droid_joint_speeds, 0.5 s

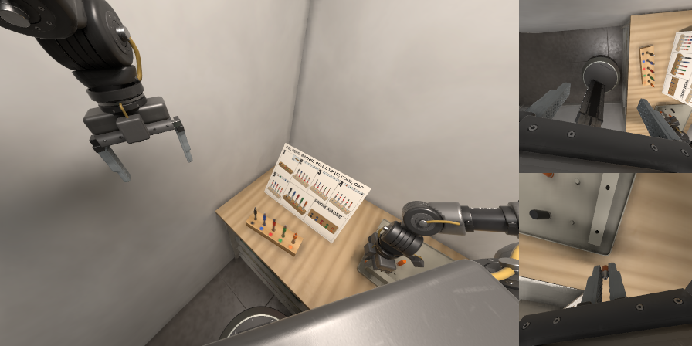R joints 37 82 -85 125 -51 -31 -120, 232 -462 95, 0 0 -100, -87 49 0, 11. L joints 138 18 -110 109 -69 47 -164, 430 119 543, -8 -2 -100, 25 -97 0, 110. Torso joints 891. Base. Camera 128 -20 787, 67 -17 -72, -24 -97 0

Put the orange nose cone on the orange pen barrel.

[0.60, -0.65, -0.14, 0.11, -0.79, 0.02, 0.05, 0.92, 0.00, 0.00, 0.00, 0.00, 0.00, 0.00, 0.00, 0.00, -0.001, 0.000, 0.000, 0.000]
